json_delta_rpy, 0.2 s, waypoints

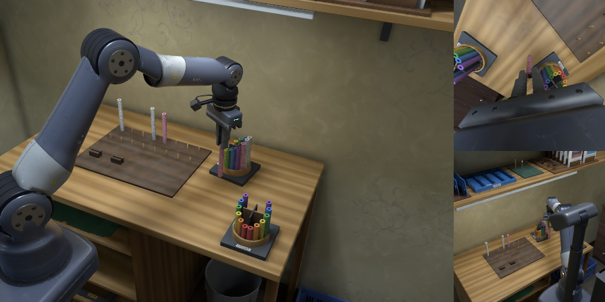R 555 -263 183, 0 0 -100, 52 85 0, 14. Base. Camera -399 -630 831, 78 29 -55, 38 -93 5

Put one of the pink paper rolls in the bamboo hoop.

{"arm": {"position": {"x": -35.4, "y": -43.1, "z": 4.0}, "rotation": {"roll": -0.5, "pitch": 0.0, "yaw": -5.4}, "grip": 0.10}, "base": {"forward": 0.0, "left": 0.2, "turn_left": 0.0}}
